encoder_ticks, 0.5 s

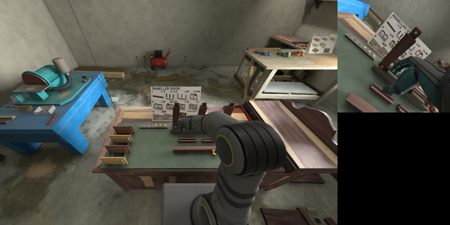R joints -14 9 -5 129 -1 5 12, 470 82 213, 0 10 -99, 100 0 0, 40, tips 13 13 105, 20 65 106, 5 66 105. Torso joints 581. Base. Head 0 45. Camera 21 161 806, 71 0 -71, 0 -100 0
1885,2148,1986,3515,2038,2104,2185,40,13,13,105,20,65,106,5,66,105,581,0,0,2048,2049,2560

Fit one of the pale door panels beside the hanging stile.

1897,2147,1996,3516,2044,2103,2177,40,13,12,105,20,65,106,5,66,105,581,0,79,2048,2049,2560
